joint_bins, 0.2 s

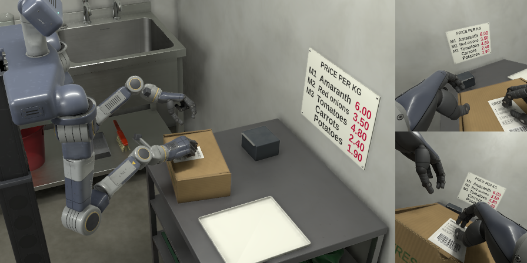R joints -72 -8 36 100 -48 -27 69, 499 -10 118, 58 30 -75, 79 -1 61, 8, tips 16 38 122, 24 61 125, 6 60 124, -10 40 64, -22 40 59. L joints -45 15 55 106 28 -64 -13, 539 110 187, 31 -48 -82, -93 3 -37, 36, tips 15 -21 124, 24 -72 125, 6 -72 125, -10 -40 66, -21 -39 59. Torso joints 659. Base. Camera -73 -1483 1247, 32 77 -55, 92 -38 0

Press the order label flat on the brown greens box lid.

128 128 128 128 128 128 129 42 127 120 130 128 131 129 128 132 130 128 128 130 128 128 130 128 128 128 129 128 128 128 96 128 128 128 128 128 128 128 128 128 128 128 128 128 128 128 128 128 128 128
